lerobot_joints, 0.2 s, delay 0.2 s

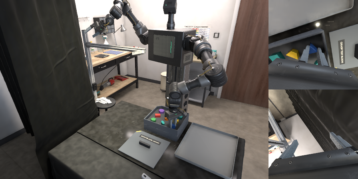R joints 161 32 -147 121 -81 -12 -130, 528 -471 657, 60 -62 -50, 80 44 41, 110. L joints 69 49 -105 106 -63 -21 38, 415 336 91, 0 0 -100, 96 -26 0, 26. Torso joints 859. Base. Camera 1201 874 815, -58 -69 -43, -75 66 -4
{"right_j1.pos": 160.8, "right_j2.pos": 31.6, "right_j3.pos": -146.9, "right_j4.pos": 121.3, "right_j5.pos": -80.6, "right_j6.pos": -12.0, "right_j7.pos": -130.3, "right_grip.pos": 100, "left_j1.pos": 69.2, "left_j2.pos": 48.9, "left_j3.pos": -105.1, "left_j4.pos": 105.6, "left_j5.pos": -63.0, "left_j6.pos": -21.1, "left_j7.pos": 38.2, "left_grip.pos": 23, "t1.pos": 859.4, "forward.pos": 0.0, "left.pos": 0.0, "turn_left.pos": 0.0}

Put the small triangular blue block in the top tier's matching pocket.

{"right_j1.pos": 160.8, "right_j2.pos": 31.6, "right_j3.pos": -146.9, "right_j4.pos": 121.3, "right_j5.pos": -80.6, "right_j6.pos": -12.0, "right_j7.pos": -130.2, "right_grip.pos": 100, "left_j1.pos": 68.4, "left_j2.pos": 48.5, "left_j3.pos": -105.3, "left_j4.pos": 104.5, "left_j5.pos": -62.0, "left_j6.pos": -21.3, "left_j7.pos": 36.8, "left_grip.pos": 37, "t1.pos": 859.4, "forward.pos": 0.0, "left.pos": 0.1, "turn_left.pos": 0.0}
